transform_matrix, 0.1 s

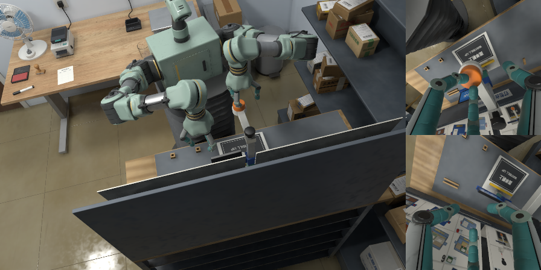R 508 -123 1238, 1 1 -100, 26 96 2, 58, tips 0 -37 146, 32 18 147, -32 18 147. L 376 84 1189, 6 -2 -100, 19 98 -1, 50, tips 0 66 146, 15 -9 146, -14 -8 146. Base. Camera 1103 -262 2137, -56 13 -82, 40 91 -12
right matrix: -0.965 0.263 0.009 0.508 0.263 0.965 0.015 -0.123 -0.004 0.016 -1.000 1.238; gripper: 0.058; thumb: 0.000 -0.037 0.146; index: 0.032 0.018 0.147; middle: -0.032 0.018 0.147
left matrix: -0.979 0.195 0.065 0.376 0.194 0.981 -0.020 0.084 -0.067 -0.007 -0.998 1.189; gripper: 0.050; thumb: 0.000 0.066 0.146; index: 0.015 -0.009 0.146; middle: -0.014 -0.008 0.146
base: 0.000 0.000 0.000

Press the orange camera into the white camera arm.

right matrix: -0.965 0.263 0.008 0.509 0.263 0.965 0.013 -0.123 -0.004 0.015 -1.000 1.238; index: 0.032 0.017 0.147
left matrix: -0.979 0.195 0.065 0.374 0.195 0.981 -0.012 0.085 -0.066 0.001 -0.998 1.175; gripper: 0.054; index: 0.015 -0.008 0.147; middle: -0.017 -0.011 0.149
